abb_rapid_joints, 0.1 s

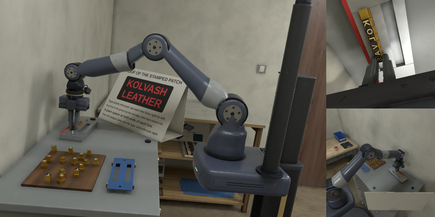R joints 9 61 46 0 72 86, 682 -99 989, 0 0 -100, -100 9 0, 11. Torso joints 587. Base. Camera 377 1059 1379, -5 -97 -23, -99 2 11
MoveAbsJ [9.2,61.0,46.1,0.2,72.3,85.9], vmax, fine, tool0;
g_MoveTo 11.0;
Set_torso [587.2];
Set_base [0.0,0.0,0.0];

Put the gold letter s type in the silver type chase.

MoveAbsJ [9.2,60.6,46.7,0.2,71.6,85.9], vmax, fine, tool0;
g_MoveTo 26.0;
Set_base [0.0,-0.1,0.0];
